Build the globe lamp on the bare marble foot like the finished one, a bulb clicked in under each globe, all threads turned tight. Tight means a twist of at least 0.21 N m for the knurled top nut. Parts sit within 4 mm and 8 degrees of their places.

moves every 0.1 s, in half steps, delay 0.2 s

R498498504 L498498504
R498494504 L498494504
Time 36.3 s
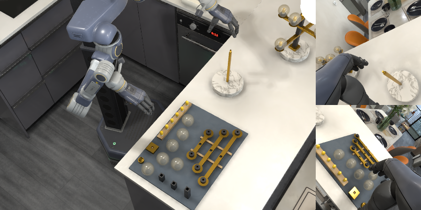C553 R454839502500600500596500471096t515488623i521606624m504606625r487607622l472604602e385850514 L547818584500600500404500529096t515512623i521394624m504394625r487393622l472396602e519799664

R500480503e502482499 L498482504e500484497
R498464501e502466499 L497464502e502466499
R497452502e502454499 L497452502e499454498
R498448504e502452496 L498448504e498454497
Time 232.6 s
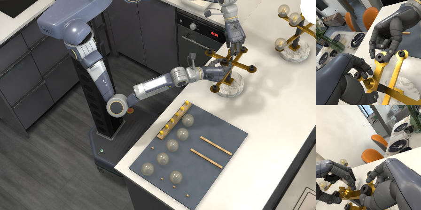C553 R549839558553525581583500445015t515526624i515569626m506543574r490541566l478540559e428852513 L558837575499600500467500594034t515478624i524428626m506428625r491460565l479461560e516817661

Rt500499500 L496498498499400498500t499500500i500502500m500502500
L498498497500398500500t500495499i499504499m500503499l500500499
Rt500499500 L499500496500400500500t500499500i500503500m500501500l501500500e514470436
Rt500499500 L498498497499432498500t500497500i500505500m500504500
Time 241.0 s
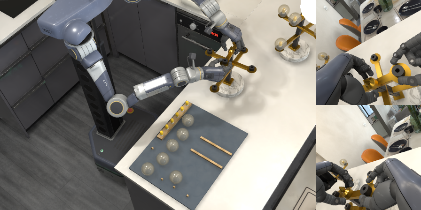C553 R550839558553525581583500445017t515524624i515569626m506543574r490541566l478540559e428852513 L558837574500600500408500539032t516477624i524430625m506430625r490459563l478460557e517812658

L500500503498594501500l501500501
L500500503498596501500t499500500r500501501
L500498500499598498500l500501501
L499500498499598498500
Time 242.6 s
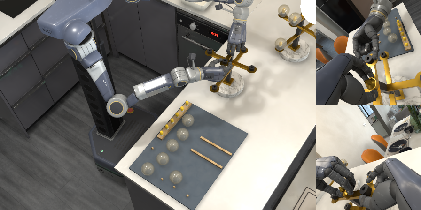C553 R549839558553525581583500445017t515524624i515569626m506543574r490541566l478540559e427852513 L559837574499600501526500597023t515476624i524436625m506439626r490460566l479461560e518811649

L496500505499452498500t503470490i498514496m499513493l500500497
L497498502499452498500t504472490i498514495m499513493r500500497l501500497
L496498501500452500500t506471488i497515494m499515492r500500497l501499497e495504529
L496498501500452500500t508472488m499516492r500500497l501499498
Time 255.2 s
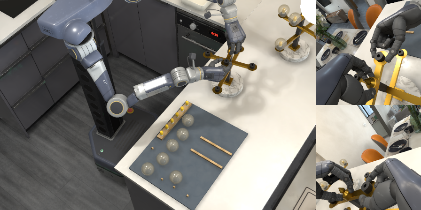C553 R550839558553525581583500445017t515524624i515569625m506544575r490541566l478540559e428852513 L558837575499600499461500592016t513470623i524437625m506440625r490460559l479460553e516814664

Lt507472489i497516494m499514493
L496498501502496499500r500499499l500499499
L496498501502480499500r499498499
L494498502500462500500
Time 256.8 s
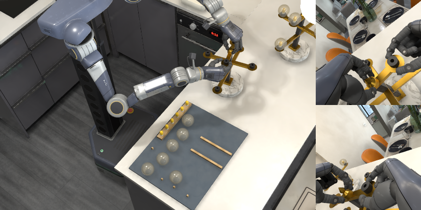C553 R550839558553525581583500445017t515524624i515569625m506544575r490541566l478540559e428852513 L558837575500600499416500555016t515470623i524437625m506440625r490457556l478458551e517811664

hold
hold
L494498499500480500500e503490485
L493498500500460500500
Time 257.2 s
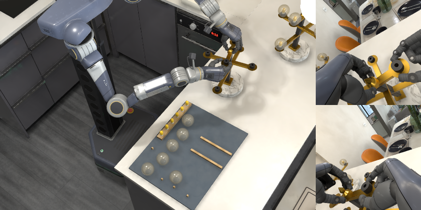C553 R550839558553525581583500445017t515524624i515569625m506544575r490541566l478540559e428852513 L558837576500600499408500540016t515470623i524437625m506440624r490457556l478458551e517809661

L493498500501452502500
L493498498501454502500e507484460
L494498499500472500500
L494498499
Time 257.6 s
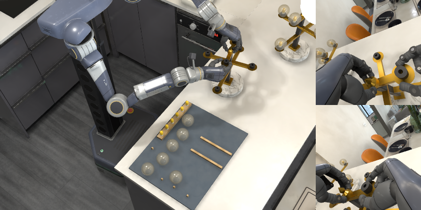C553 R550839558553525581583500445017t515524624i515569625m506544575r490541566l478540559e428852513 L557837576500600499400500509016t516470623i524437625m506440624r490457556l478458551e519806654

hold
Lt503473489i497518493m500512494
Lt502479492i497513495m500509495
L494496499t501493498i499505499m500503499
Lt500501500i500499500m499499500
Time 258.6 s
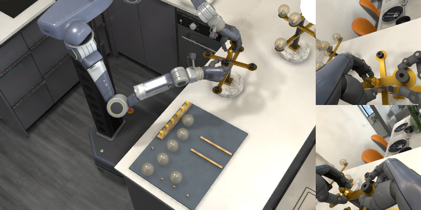C553 R549839558553525581583500445017t515524624i515569625m506544575r490541566l478540559e428852513 L557837576500600499400500505023t516473623i524433626m506436625r490457556l478458551e519806653

Li500497500m501494500r500502507l501502506
Lr500501504l501501503
Lr500499503l500500503
L498498501r500500502l500500502
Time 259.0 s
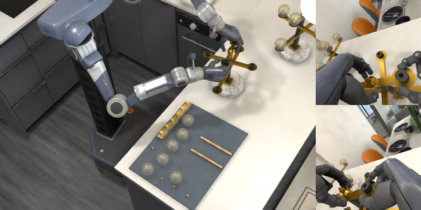C553 R549839558553525581583500445017t515524624i515569625m506544575r490541566l478540559e428852513 L557837575500600499400500505037t515479624i524426626m506427625r490459562l478461557e519806653

Lr500500502
L497492500
L496466501r500501501l501500501
L498438504
L504430515500502500500r500501501
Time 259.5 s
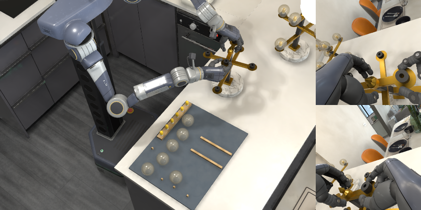C553 R549839558553525581583500445017t515524624i515569625m506544575r490541566l478540559e428852513 L557836575500600499400500505038t515479625i524427626m507427625r490459565l478461559e519805653

L513440530500506500500t500501500m500499500
L528474559500512500500e495494549
L539510581500518500500e487518578
L546532593500520500500e480534586
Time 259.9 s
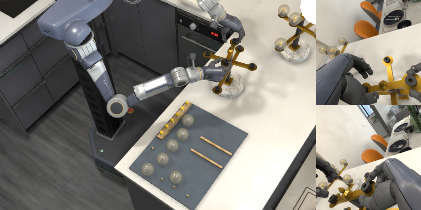C553 R549839558553525581583500445017t515524624i515569625m506544575r490541566l478540559e428852513 L559823579500600499400500507038t515479625i524427626m507427625r490460566l479461559e519800654

L544546590500520500500e475542580
L535564574502516499500
L525582556502512499500
L518594537500510500500
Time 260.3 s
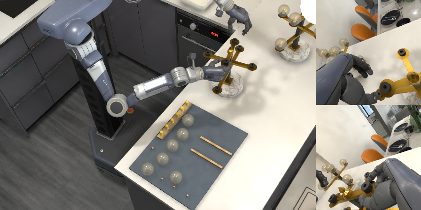C553 R550839558553525581583500445017t515524624i515569625m506544575r490541566l478540559e428852513 L570831599500600500403500523039t515480624i524427626m507426625r490460566l479461559e514808675

L511598524500506500500e477554523
L504584515
L499560506
L497532500
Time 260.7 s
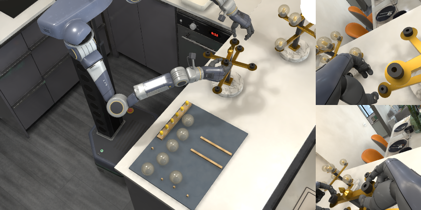C553 R550839558553525581583500445017t515524624i515569625m506544575r490541566l478540559e428852513 L574849606499600500404499529039t515480624i524427626m507426625r490460566l479461559e509818680

hold
hold
hold
hold
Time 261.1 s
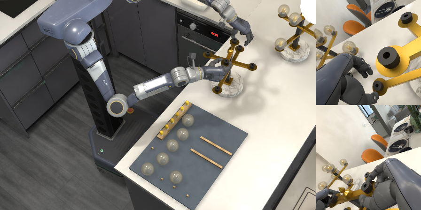C553 R550839558553525581583500445017t515524624i515569625m506544575r490541566l478540559e428852513 L574858607500600500404500528039t515480624i524427626m507426625r490460566l479461559e508823681

hold
L497496500
hold
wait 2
L497520500499502498500
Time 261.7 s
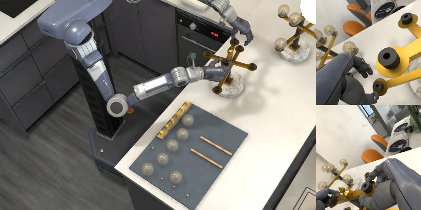C553 R550839558553525581583500445017t515524624i515569625m506544575r490541566l478540559e428852513 L574857607500600500404500528039t515480624i524427626m507426625r490460566l479461559e508823681

L496540501
L496542501502502499500
L497532500
L496516498
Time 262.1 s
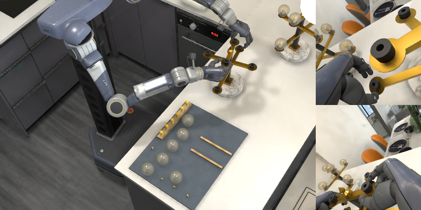C553 R549839558553525581583500445017t515524624i515569625m506544575r490541566l478540559e428852513 L574863607500600500404500529039t515480624i524427626m507426625r490460566l479461559e506825681

L496504498
Le503494500
Lt500495500i500505500m500504500
Li500506500m500505500
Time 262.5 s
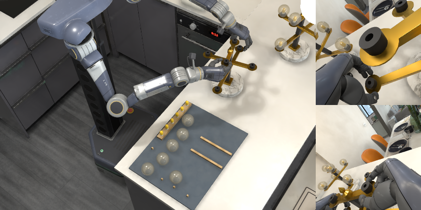C553 R550839558553525581583500445017t515524624i515569625m506544575r490541566l478540559e428852513 L574867607500600500405500530039t515480624i524427626m507426625r490460566l479461559e506828681

Lt500495500i500506500
Lt500495500i500506500m500505500
Lt500496500i500503500m500505500
L497498500t500496500i499500500m500505500
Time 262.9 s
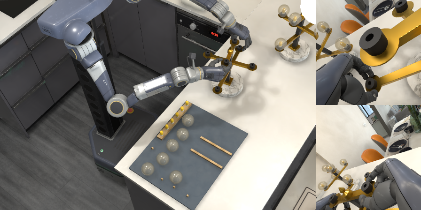C553 R550839558553525581583500445017t515524624i515569625m506544575r490541566l478540559e428852513 L574866607500600500405500530028t515475624i524433626m507431625r490460566l479461559e506827681

Lt500495500m500505500
Lt500501500m500505500
Lt500499500i500502500m500501500
Lt500493498i500505499m499502499r500500499l500500499
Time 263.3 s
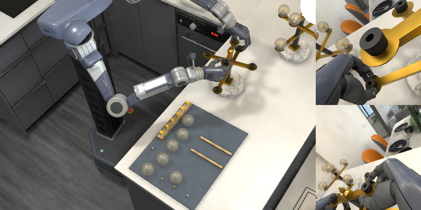C553 R549839558553525581583500445017t515524624i515569625m506544575r490541566l478540559e428852513 L574866607500600500405500530021t516471625i523434626m507436625r490460566l479461559e506827681

Lt501486496i500507498m499503498r500500497l500500497
Lt501485495i499507498m500506497
Lt501488496r500500497l501500497
Lt500490497m500505498r500500497
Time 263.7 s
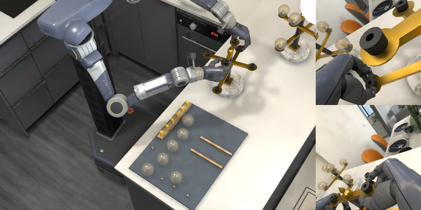C553 R550839558553525581583500445017t515524624i515569625m506544575r490541566l478540559e428852513 L574866607500600500405500530016t516468624i524437625m506437625r490460564l479460557e506827681

Lt500493499i499505499m500504499l501499498
Lt500492498r500500497l500499498
Ll500500498
Lr500499497l500500498
hold
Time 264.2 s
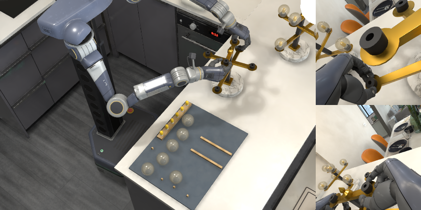C553 R550839558553525581583500445017t515524624i515569625m506544575r490541566l478540559e428852513 L574866607500600500405500530016t516468624i523437625m506438625r490460560l479460554e506827681

hold
L496498501t500491497i499506498r500499499l500499499
L493498500
L491498502t500490497m500505498r500499499l500499499
L491498502r499499499
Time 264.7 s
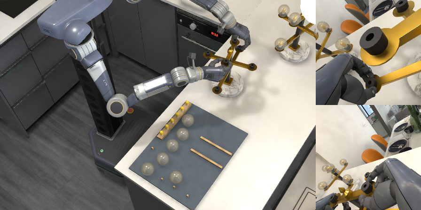C553 R550839558553525581583500445017t515524624i515569625m506544575r490541566l478540559e428852513 L574866607500600500405500530016t516468624i523437625m506438625r490459557l478459552e506827681

L491498502t500489497r499499499
Lt500488497i499507498m500506498r500499499
L494498502
L496498501
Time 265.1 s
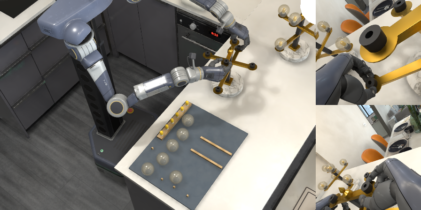C553 R550839558553525581583500445017t515524624i515569625m506544575r490541566l478540559e428852513 L573866608501600500405500530016t516468624i523437625m506438625r490458556l478458551e505827682

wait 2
Lt500494498i500504499m500503499
Lt501500500i500501500m500501500
Lt500501500i500498500m500498500
Lt500502500i500497500m500497500
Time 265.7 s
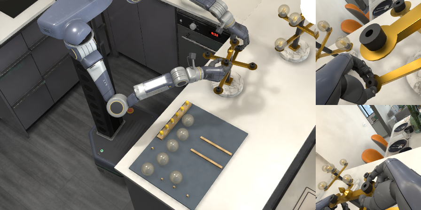C553 R550839558553525581583500445017t515524624i515569625m506544575r490541566l478540559e428852513 L573866608500600500405500530017t517469624i524436625m506438625r490457556l478458551e505827682

Lt499503500i500496500m500496500
Lt499509500i500493500m500491500r500501502l500501501
Lt499509500i500493500m500490500r500502506l501503503
Lm500494500r500502506l501502505
Lr500501502l500501503
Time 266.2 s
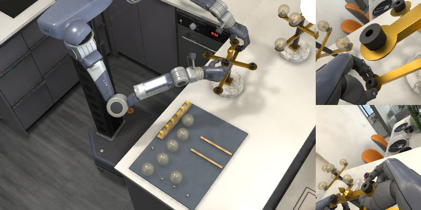C553 R550839558553525581583500445017t515524624i515569625m506544575r490541566l478540559e428852513 L572866608500600500405500530030t516475624i524430625m506430625r490458557l478459552e505827682

Lr500501503l500500502
Lr500501503l500500502
Lr500500502
L497484500r500500502l501500502
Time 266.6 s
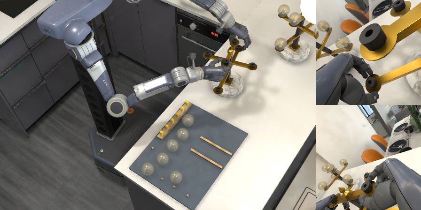C553 R550839558553525581583500445017t515524624i515569625m506544575r490541566l478540559e428852513 L572866608500600500405500530038t515480624i524426625m506426625r490460562l478461556e505827682

L497458500
L495430496500498500500r500500502l500500502
L493412490e521452491
L492404486500496500500l500500501e525442486
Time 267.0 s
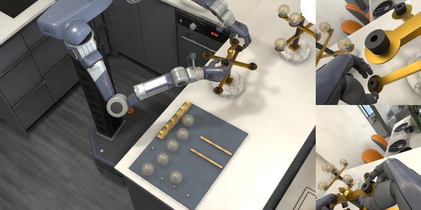C553 R550839558553525581583500445017t515524624i515569625m506544575r490541566l478540559e428852513 L573861608500600500404500530038t515480624i524426625m506426625r490460565l479461558e507824682

L489400483500492500500e527440476
L484406472500488500500e529442465
L480414460500484500500
L474426447500476500500
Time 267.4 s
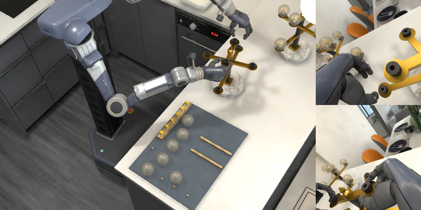C553 R549839558553525581583500445017t515524624i515569625m506544575r490541566l478540559e428852513 L571843606501600500403500526038t515480624i524426625m506426625r490460566l479461559e510815680

L468444432500470500500
L463456422500468500500e526456412
L462462421500468500500e520456404
L463470425500468500500e511464403
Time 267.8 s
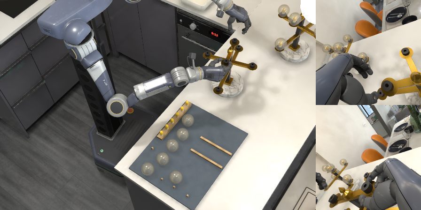C553 R550839558553525581583500445017t515524624i515569625m506544575r490541566l478540559e428852513 L566827594500600500400500509038t515480624i524426625m506426625r490460566l479461559e516804667

Re505500494 L465480431500468500500e505474408
L474498450500476500500e501490429
L486520473500488500500e500506470
L495532494
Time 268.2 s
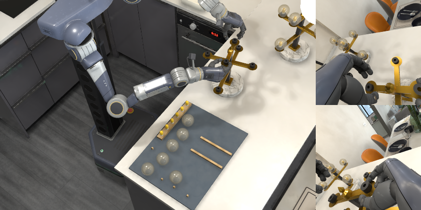C553 R549839558553525581583500445017t515524624i515569625m506544575r490541566l478540559e428851512 L558820576500600500401500483038t515480624i524426625m506426625r490460566l479461559e519795644

L497516502
hold
hold
L497498500
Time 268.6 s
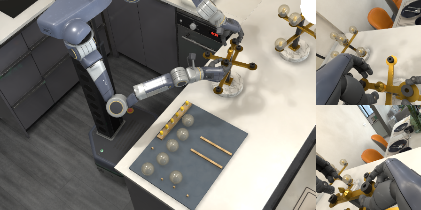C553 R549839558553525581583500445017t515524624i515569625m506544575r490541566l478540559e427851512 L557825574500600500402500480038t515480624i524426625m506426625r490460566l479461559e519797643

L497508500
L498526501
L497540502
L497546502
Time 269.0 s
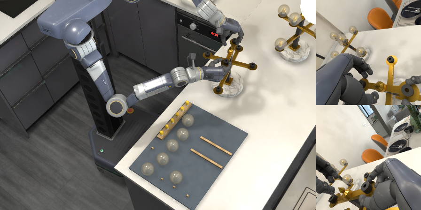C553 R549839558553525581583500445017t515524624i515569625m506544575r490541566l478540559e427851512 L557826574500600500402500480038t515480624i524426625m506426625r490460566l479461559e519798644

L498542501
L498530501
L496518501
hold
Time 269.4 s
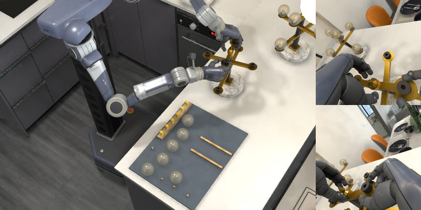C553 R550839558553525581583500445017t515524624i515569625m506544575r490541566l478540559e427851512 L557835575500600500402500480038t515480624i524426625m506426625r490460566l479461559e519804645

hold
L498498501
hold
hold
hold
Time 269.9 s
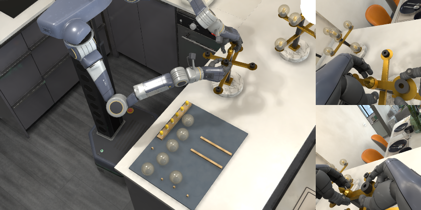C553 R549839558553525581583500445017t515524624i515569625m506544575r490541566l478540559e427851512 L557837575500600500402500480038t515480624i524426625m506426625r490460566l479461559e519805645

L498498501
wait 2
R497498500 Lt500496500i500504500m500504500
R499498498 L497500500t500495500i500505500m500505500
R500498497 Li500505500m500505500
R500498497 Lt499496500i500505500m500505500
L497498500t499496500i500505500m500505500
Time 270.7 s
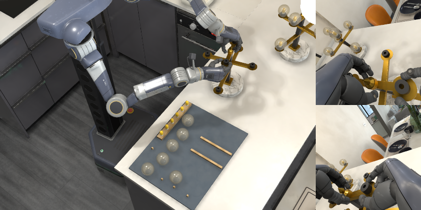C553 R550839557553525581583500445017t515524624i515569625m506544575r490541566l478540559e427851512 L557838575500600500402500480030t516476624i524430625m506430625r490460566l479461559e519805645

L497498500500504500500t500496500i500505500m500505500
L497498500500522500500t500496500i500505500m500502500e500500520
L496498501500540500500t500496500i500506500m500500499
L494498502499550498500t500494498i499503498m500504498
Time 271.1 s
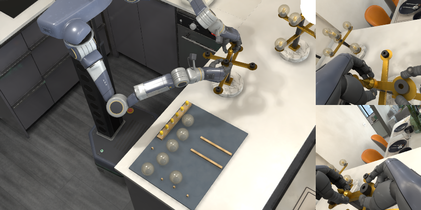C553 R550839557553525581583500445017t515524624i515569625m506544575r490541566l478540559e428850512 L557838574500600500401500483021t515472624i524436626m506435626r490460566l479461559e519805645

L497500502499552498500t501481494i498509497m499511496r500500498l500499498e495512546
L497500502500552500500t502473490i498514495m499515494r500500497l501500497
L497498502500552500500t502471488i498515494m499515493r500500497l501500497
R498500501 L497498502498552501500t501469486i497516493m500516492r500500497l501499498
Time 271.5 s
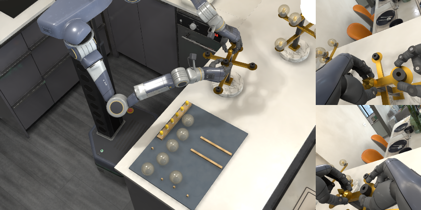C553 R550839557553525581583500445017t515524624i515569625m506544575r490541566l478540559e428850512 L557838574500600500403500525017t517469624i524438625m506436625r490460564l479461558e518807657

L497498502498552501500t501468485i497517493m500517492r500500497l500500498e493512530
L497498502500552500500r500500497l500500498
L496498501500550500500t500475490i498513495m500514494r500500497l500500498
L496498501500550500500r500500497l500499498
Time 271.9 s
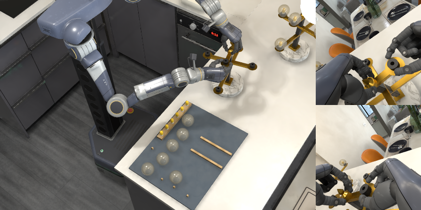C553 R550839557553525581583500445017t515524624i515569625m506544575r490541566l478540559e428850512 L557838575500600500417500556016t517468624i524438625m506436625r490460561l479460555e517810662

L496498501500552500500t500472488i497515495m499516494l500499498
L496498501500552500500t499478491i497511496m499513495r500499498l500499498e498508501
L496498501500552500500t499478492
L498498501500552500500r499499499l500499499
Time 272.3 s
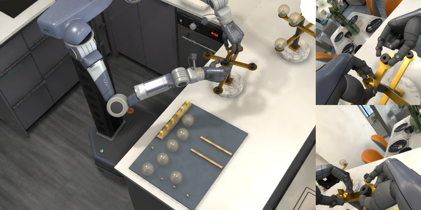C553 R550839557553525581583500445017t515524624i515569625m506544575r490541566l478540559e428851512 L557838575500600500444500583016t517469624i524438625m506436625r491460558l479459552e516813665

L498498501500552500500t498478492r499499499
L497498502500552500500
L497498502500550500500m500512495r500498499
L497498500500532500500t499474489i498513495m500514494
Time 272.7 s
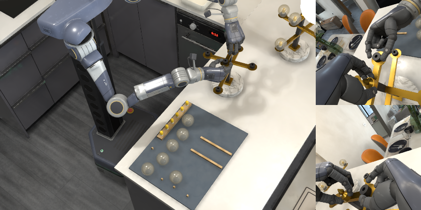C553 R550839557553525581583500445017t515524624i515569625m506544575r490541566l478540559e428851512 L557838575499600500479500598017t516469624i523438625m506437625r490459556l478458551e516814663

Lt499471487i498515494m500515493
R496498501 Lt500467486i498516494m500517493
hold
L496496501500498500500t499468485m499517492
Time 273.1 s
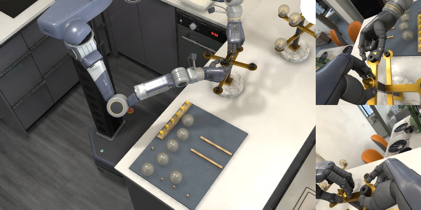C553 R550839557553525581583500445018t515524624i515569625m506544575r490541566l478540559e428851512 L557838575499600500498500600016t516469624i523438625m506437625r490457556l478458551e517814659

L496498501502484499500e500492510
L497498500502472499500t499475490i498512496m500513494
L497496500500478500500t501491498i499504499m501504499
L500494500500486500500t502501500i500499500m501500500
